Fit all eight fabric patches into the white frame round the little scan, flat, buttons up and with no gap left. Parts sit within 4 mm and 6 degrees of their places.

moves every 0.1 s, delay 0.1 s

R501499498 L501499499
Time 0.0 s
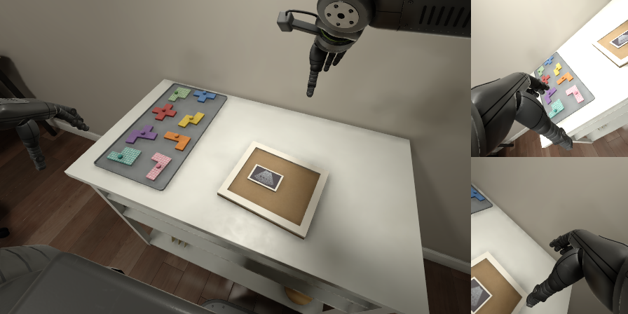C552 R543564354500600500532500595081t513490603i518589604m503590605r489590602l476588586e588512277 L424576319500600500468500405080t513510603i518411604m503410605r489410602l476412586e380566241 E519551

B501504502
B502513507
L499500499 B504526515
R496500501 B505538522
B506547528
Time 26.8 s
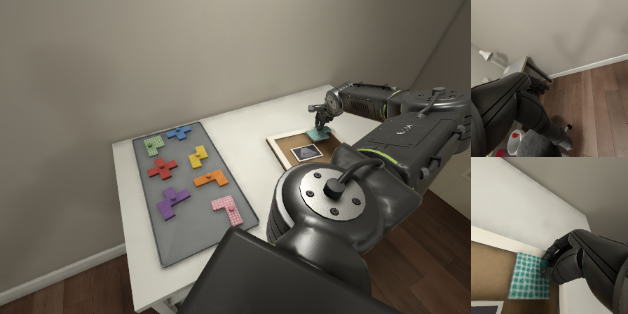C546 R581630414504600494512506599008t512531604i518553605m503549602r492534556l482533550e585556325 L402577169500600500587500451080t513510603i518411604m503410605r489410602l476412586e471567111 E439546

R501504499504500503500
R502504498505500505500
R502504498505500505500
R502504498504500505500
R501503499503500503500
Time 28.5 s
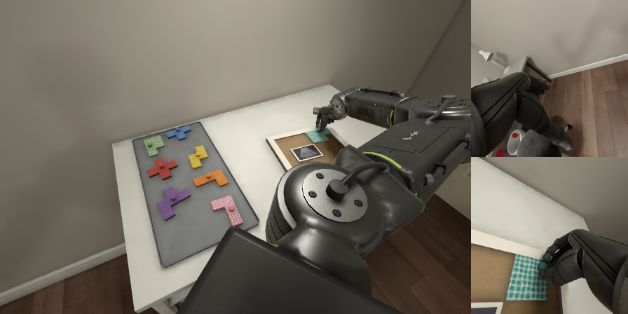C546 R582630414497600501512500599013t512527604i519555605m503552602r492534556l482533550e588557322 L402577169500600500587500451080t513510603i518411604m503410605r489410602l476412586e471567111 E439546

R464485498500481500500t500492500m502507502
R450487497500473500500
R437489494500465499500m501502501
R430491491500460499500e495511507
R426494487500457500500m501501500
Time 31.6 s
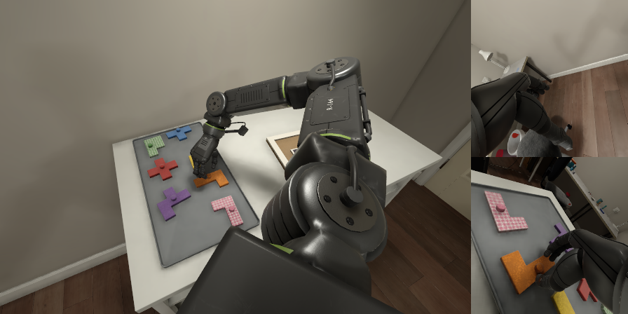C546 R482630362500600500441500419032t513517604i520561605m506561605r492534556l482533550e552555351 L402578169500600500587500451080t513510603i518411604m503410605r489410602l476412586e471567111 E439546

R500503499
R500505499t500504500m500496500
R500507500t500503500i500497500m500497500
R500507500t500501500i500500501m499500500
R500507499t500503500i500499500m500498500r500500499l500500499
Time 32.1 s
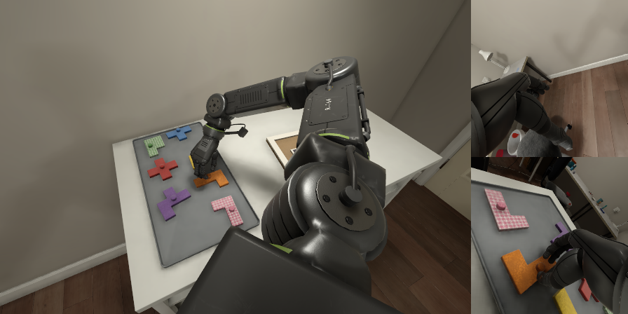C546 R482632362500600500441500420022t513522604i520556605m506556605r492534556l482533550e551555351 L402578169500600500587500451080t513510603i518411604m503410605r489410602l476412586e471567111 E439546

R500507499t499500500i500499500m500499500r499500500l500500499
R501506499t500501500i500498500l501500500
Rt500505499i500496499m500498499r500500498l500500499
Rt500499500i501500500m500500501r501500500l500500501
Rt500503500i500499500m500498500r500500499l500500499
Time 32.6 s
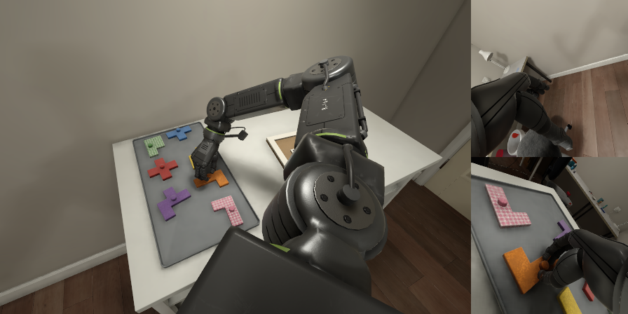C546 R482634362500600500441500420018t513524604i520554605m505555605r492534555l482533550e550555351 L402578169500600500587500451080t513510603i518411604m503410605r489410602l476412586e471567111 E439546

Rt500498500i500501500m500501500r500500501l500500501
Rt500499501i500501500m500501500
R500500500t500502500i499498500m499498500
Rt500504500i499496499m499496499
Rt500507499
Rt500506499i499496499m499496499
Rt501507498i499496499m499496498
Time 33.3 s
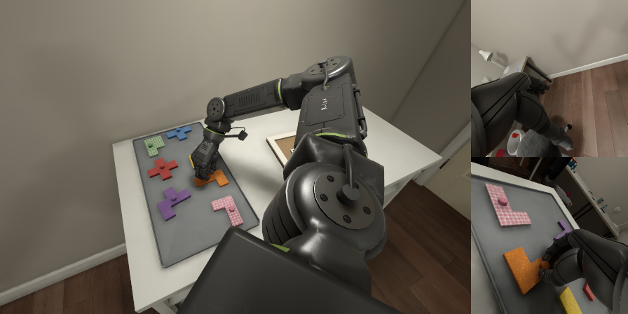C546 R482635362500600500441500420012t513527604i519552604m504551604r492534555l482533550e550555352 L402578169500600500587500451080t513510603i518411604m503410605r489410602l476412586e471567111 E439546

Rt500507498
Rt500508498m500496498
hold
hold
hold
R501494499
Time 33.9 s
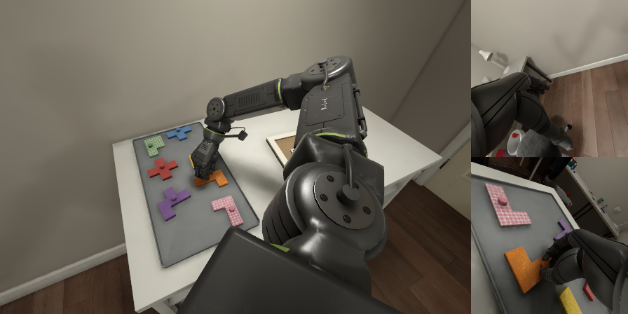C546 R482635362500600500441500420008t512529604i518551604m503549603r492534555l482533550e550555352 L402578169500600500587500451080t513510603i518411604m503410605r489410602l476412586e471567111 E439546

R501489499
R501483499
R501479500500501500500
R505477505500504500500
R512477512500508500500
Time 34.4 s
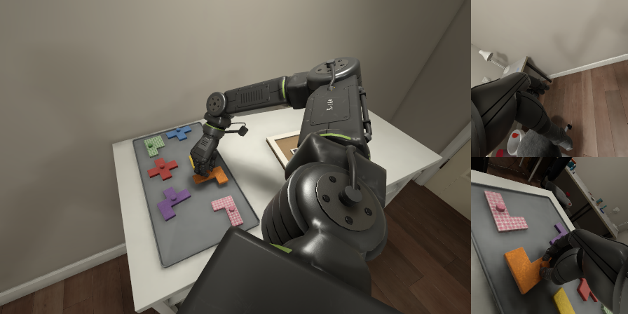C546 R482628362500600501440500420008t512529604i518551604m503549603r492534555l482533550e553555350 L402578169500600500587500451080t513510603i518411604m503410605r489410602l476412586e471567111 E439546

R523479521499514500500
R534481530500520500500
R545485536500525500500e536506481
R553488539500528500500e537506477
R560491539500530500500
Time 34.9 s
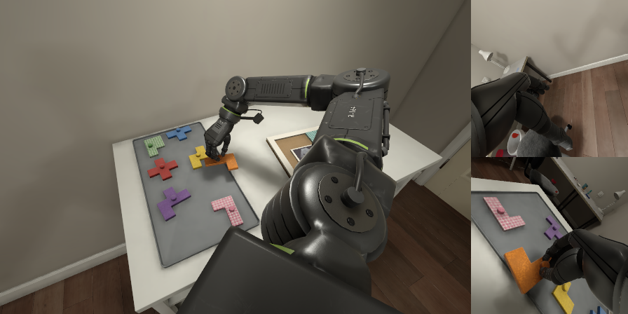C546 R495621373500600500421500439008t512529604i518551604m503549603r492534555l482533550e565558344 L402578169500600500587500451080t513510603i518411604m503410605r489410602l476412586e471567111 E439546

R563494538500531500500
R567497534500531500500
R570499531500531499500
R573499527500532499500
R576500523500532499500
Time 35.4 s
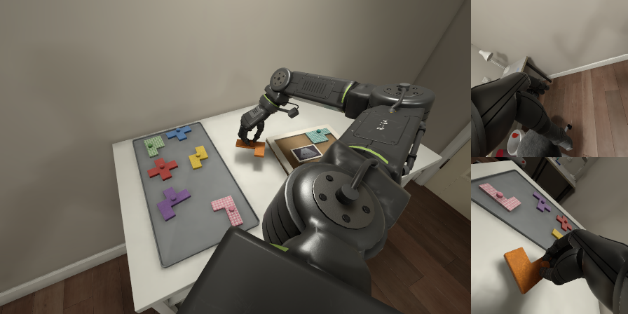C546 R521620387499600500403499477008t512529604i518551604m503549603r492534555l482533550e578560333 L402578169500600500587500451080t513510603i518411604m503410605r489410602l476412586e471567111 E439546

R578500518500532499500
R580500514500531499500
R582500509500531499500
R584500505500531499500
R585501500501531500500
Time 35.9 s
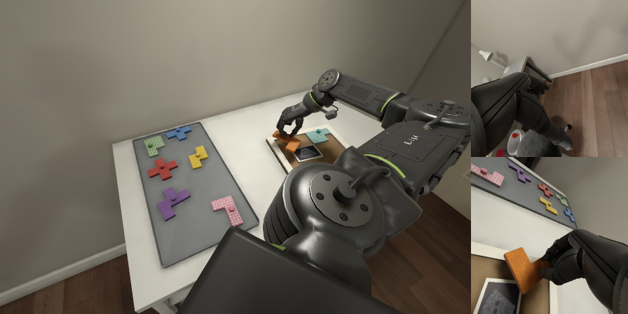C546 R550620393500600499401500517008t512529604i518551604m503549603r492534555l482533550e586561323 L402578169500600500587500451080t513510603i518411604m503410605r489410602l476412586e471567111 E439546

R586502495501531500500
R586505489500531499500
R585507485500531499500
R575510483500528499500
R562512483500523499500
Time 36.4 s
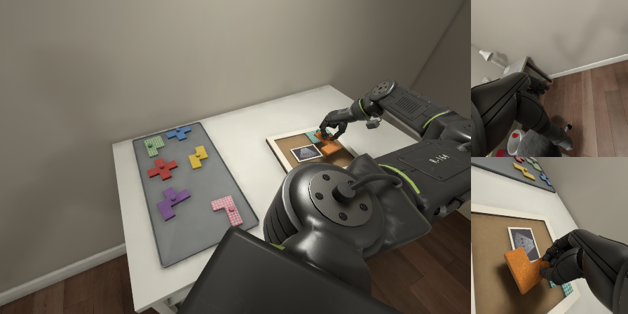C546 R587622390499600500420500559008t512529604i518551604m503549603r492534555l482533550e594562308 L402578169500600500587500451080t513510603i518411604m503410605r489410602l476412586e471567111 E439546

R542514487500515499500
R525515492500509499500
R512511496
hold
hold
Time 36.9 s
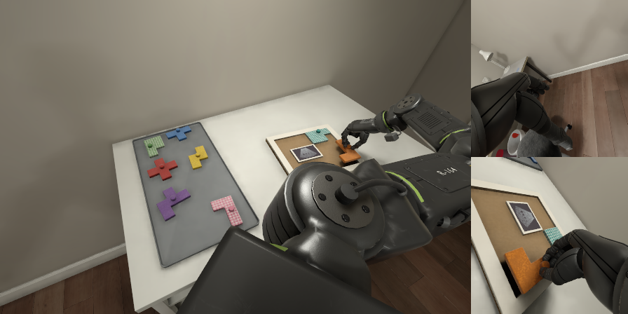C546 R599627386500600500429500570008t512529604i518551604m503549603r492534555l482533550e595565304 L402578169500600500587500451080t513510603i518411604m503410605r489410602l476412586e471567111 E439546

hold
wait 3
R497499500
hold
hold
hold
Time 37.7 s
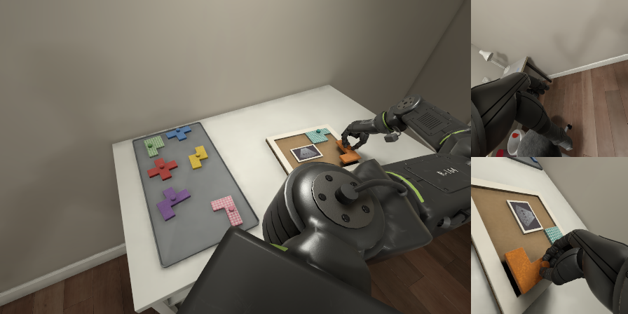C546 R598627386500600500429500570008t512529604i518551604m503549603r492534555l482533550e595565304 L402578169500600500587500451080t513510603i518411604m503410605r489410602l476412586e471567111 E439546

hold
R499501500499500500500
R499503501498500501500
R499506501497500501500
R500507501496500501500
R499507501
R500507501
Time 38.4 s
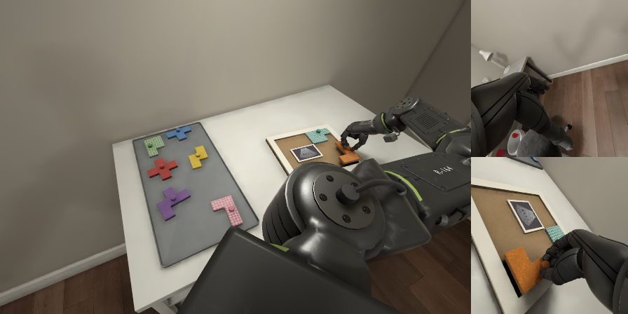C546 R598629386499600496429502570008t512529604i518551604m503549603r492534555l482533550e594566307 L402578169500600500587500451080t513510603i518411604m503410605r489410602l476412586e471567111 E439546

R500507500
R501507499
R501507499
R501506499
hold
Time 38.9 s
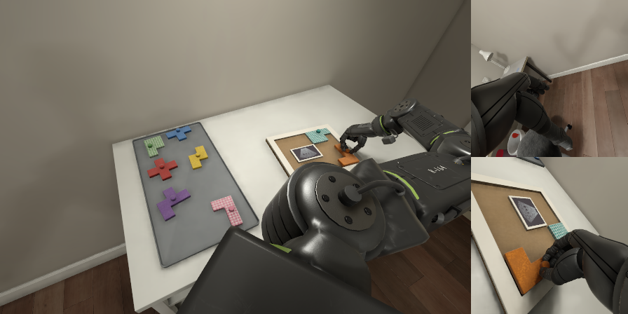C546 R599632386499600495429502570008t512529604i518551604m503549603r492534555l482533550e594568308 L402578169500600500587500451080t513510603i518411604m503410605r489410602l476412586e471567112 E439546

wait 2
Rt500506498i500497499m500497499
Rt500502500i500499500m500499500
R500498500t500499500i500501500m500501500
R500496500t500499500i500501500
R500490500t500498500i500502500m500502500
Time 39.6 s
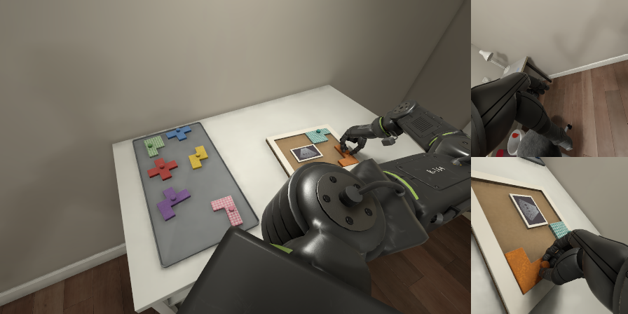C546 R599632386499600495429502570011t512528604i519553605m503550603r492534555l482533550e594568308 L402578169500600500587500451080t513510603i518411604m503410605r489410602l476412586e471567111 E439546

R497484500t500498500i500503500m500503500
R488481500500496500500t500493500i500506500m500506500
R475481502500491500500t500491500i500507500m501508501
R457484502500483500500t500492500i501505500m501507501
R440487502501476500500m501505501
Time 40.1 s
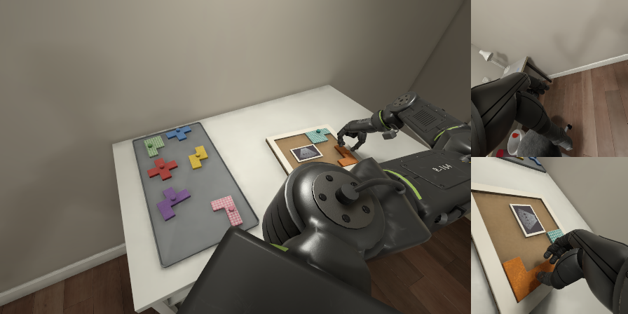C546 R593626387499600495424502564028t512519604i519560605m504559604r492534555l482533550e594564307 L402578169500600500587500451080t513510603i518411604m503410605r489410602l476412586e471567112 E439546

R425489499501469501500i501501501e497492511
R416491495501465501500m501501501
R412494490500462501500
R413496484500461501500
R416498479500461501500
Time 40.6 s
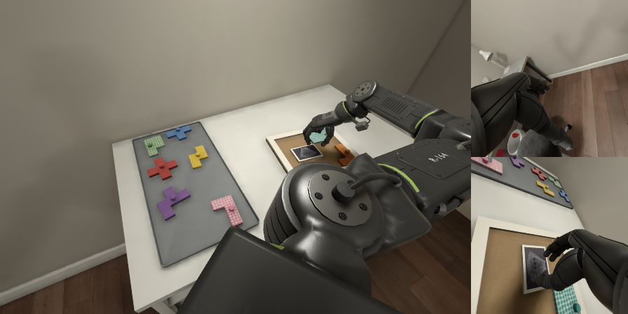C546 R565622385501600497404502529031t512517604i520561606m505561605r492534555l482533550e593561311 L402577169500600500587500451080t513510603i518411604m503410605r489410602l476412586e470567111 E439546

R419498474501461501500
R423499469501461501500
R427499465501461501500e485490526
R432499461500461501500e484489526
R437500457500461501500e483489526
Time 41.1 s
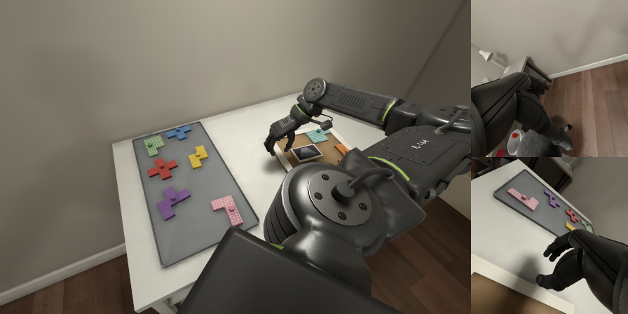C546 R534622374502600499403502476031t512517604i520561606m505561605r492534555l482533550e589560319 L402577169500600500587500451080t513510603i518411604m503410605r489410602l476412586e471567111 E439546

R442500454499461502500
R446500451499461502500e479493527
R451501449499461502500e478490527
R456502446500461501500
R462505444500461501500
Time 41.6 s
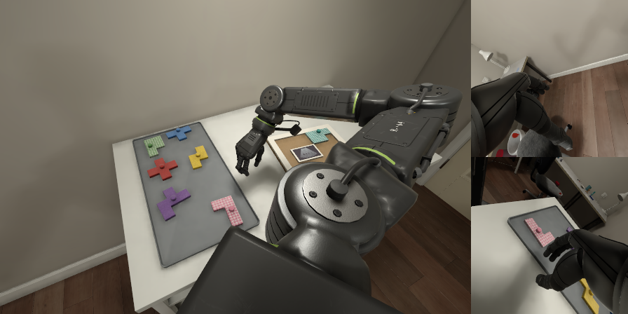C546 R512622356501600500429501430031t512517604i520561606m505561605r492534555l482533550e582557330 L402578169500600500587500451080t513510603i518411604m503410605r489410602l476412586e471567111 E439546

R467507445500462501500
R475511450499466501500
R482513459499472501500
R489516471499481501500
R494516482499488501500
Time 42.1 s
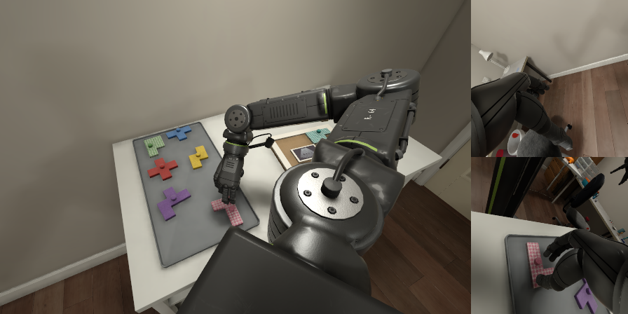C546 R501626336501600500468501405031t512517604i520561606m505561605r492534555l482533550e572555340 L402578169500600500587500451080t513510603i518411604m503410605r489410602l476412586e471567111 E439546

R497512491
hold
hold
hold
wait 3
R501500500
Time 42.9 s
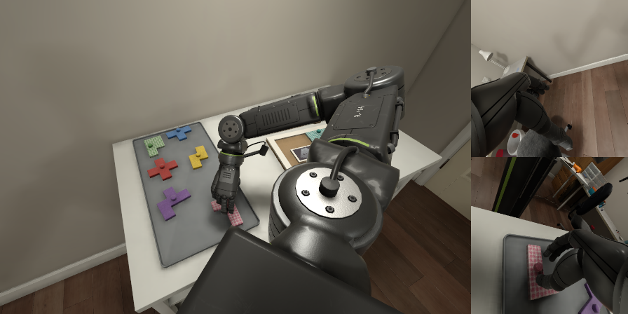C546 R500630333500600500476500403031t512517604i520561606m505561605r492534555l482533550e567555343 L402578169500600500587500451080t513510603i518411604m503410605r489410602l476412586e471567111 E439546

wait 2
R501501500t500505500i500494500m500495500
R501503499
R501506499m500495500
R501507499i500498499m500498499
R501507499t501506499i500496499m500497499r500500498l500500498
R501507499t501500500i500499500m500499500r500499500l501500500
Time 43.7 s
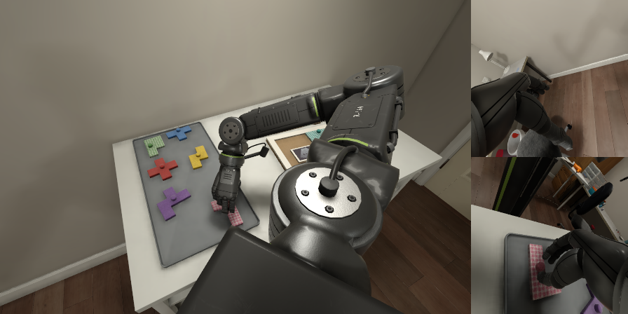C546 R500632333500600500476500403020t512522604i520555605m505555605r492534555l482533550e567555343 L402578169500600500587500451080t513510603i518411604m503410605r489410602l476412586e471567111 E439546

R501507500t501504499i500498500m500498500r500500499l500500499
R500507500t500499501i500502501m500501501r500500501l500500501
Ri500502500m500501500
hold
hold
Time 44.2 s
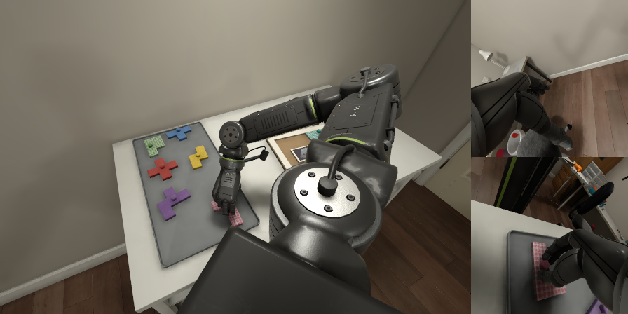C546 R500634333500600500476500403018t513524605i520555605m505555605r492534555l482533550e566555344 L402578169500600500587500451080t513510603i518411604m503410605r489410602l476412586e471567111 E439546

hold
Rt500504500i499498500m499498500
Rt500508498i499496499m499496499
Rt500508498
Rt501508498i499496499m499496499
Rt501507498m499496498
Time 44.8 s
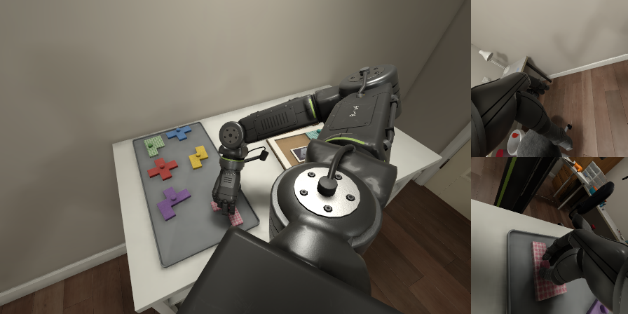C546 R500634333500600500476500403010t513529604i519553605m504552604r492534555l482533550e566555344 L402578169500600500587500451080t513510603i518411604m503410605r489410602l476412586e471567111 E439546

Rt500507498
Rt500508498
Rm500497499
hold
Rm500496498
